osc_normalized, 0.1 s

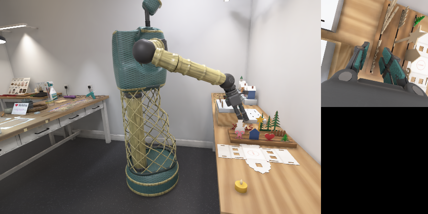R 374 -807 95, 35 -23 -91, -55 -84 0, 38. Base. Camera -343 -1543 434, 28 92 -27, 95 -31 -5

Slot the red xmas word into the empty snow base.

[-0.007, -0.013, -0.026, -0.003, 0.000, 0.000, 0.31, 0.000, 0.000, 0.000]
